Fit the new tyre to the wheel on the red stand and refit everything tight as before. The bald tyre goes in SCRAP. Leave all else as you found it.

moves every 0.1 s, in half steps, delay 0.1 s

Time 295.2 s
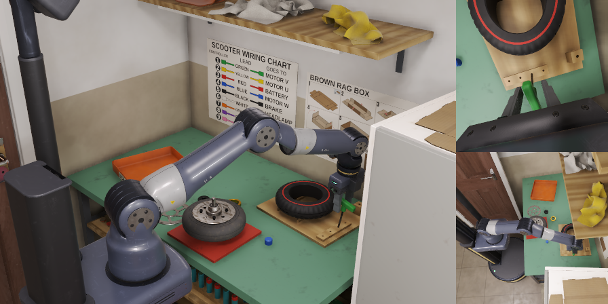C527 R585745628496600508576498565042e517657586

R472436497499512501500
R449430497499518501500
R418434499499528501500
R394450497497536503500
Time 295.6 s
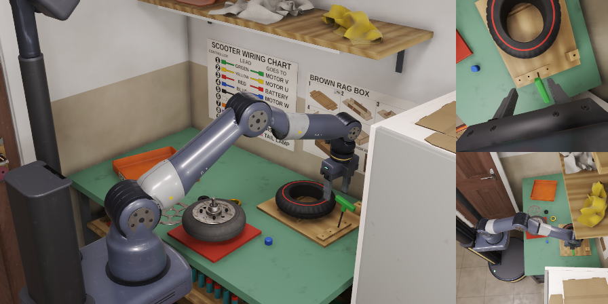C527 R577731628496600508583499556063e511646584

R381468499494546503500
R380482497494554503500
R377488497494564503500
R376492496494570503500
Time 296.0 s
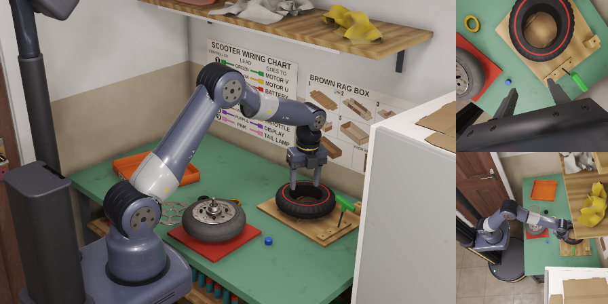C527 R552725628498600505597501522063e495626582

R377496497496572501500
R377498497496570501500
R378500496497564503500
R377504497497560503500
